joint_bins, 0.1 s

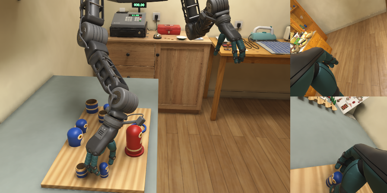R joints 29 18 -14 46 -15 -67 87, 581 -469 861, -1 1 -100, 22 -97 -1, 41, tips 15 19 124, 23 75 125, 6 75 125, -10 40 66. L joints 8 13 -22 122 0 -90 25, 490 146 1104, 0 0 -100, -100 0 0, 96, tips 15 12 123, 21 -106 124, 4 -106 125, -13 -107 122. Torso joints 570. Base. Camera 1117 -647 1405, -75 47 -47, 52 85 1

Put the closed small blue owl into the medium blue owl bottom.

128 128 128 128 128 128 128 82 128 128 128 128 128 128 128 128 128 128 128 128 128 128 128 128 128 128 128 255 128 128 128 128 128 128 128 128 128 128 128 128 128 128 128 128
